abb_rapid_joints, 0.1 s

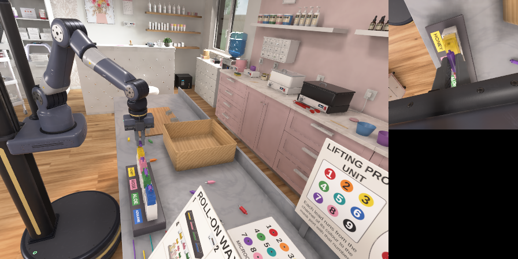R joints 46 43 70 0 67 -135, 425 -375 188, 0 0 -100, 100 -1 0, 11. Torso joints 581. Base. Camera 350 -1112 645, 34 81 -47, 93 -36 7
MoveAbsJ [45.9,43.0,70.4,0.2,66.8,-135.3], vmax, fine, tool0;
g_MoveTo 10.6;
Set_torso [580.6];
Set_base [0.0,0.0,0.0];

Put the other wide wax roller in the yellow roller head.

MoveAbsJ [45.7,43.5,71.2,0.2,65.5,-135.2], vmax, fine, tool0;
g_MoveTo 0.0;
Set_base [0.0,-0.2,0.0];
